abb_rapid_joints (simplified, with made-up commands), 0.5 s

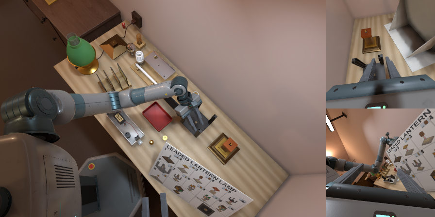R joints -15 17 3 121 -73 76 -15, 366 -84 1034, 13 99 4, 51 -3 -86, 128. L joints 21 19 -6 98 -128 89 -44, 646 197 924, 32 -55 -77, -87 -50 0, 38. Torso joints 852. Base. Camera 382 -32 1927, 10 33 -94, 98 -22 3
T_ROB_R: MoveAbsJ [-14.7,16.9,3.1,120.8,-73.5,75.9,-15.3], v10, fine, tool0;
T_ROB_R: g_MoveTo 128.0;
T_ROB_L: MoveAbsJ [21.4,19.4,-6.2,97.6,-127.7,88.7,-44.1], v10, fine, tool0;
T_ROB_L: g_MoveTo 38.1;
Set_torso [852.0];
Set_base [0.0,0.0,0.0];

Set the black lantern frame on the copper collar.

T_ROB_L: MoveAbsJ [20.2,16.5,-8.4,89.6,-130.5,81.1,-48.9], v150, fine, tool0;
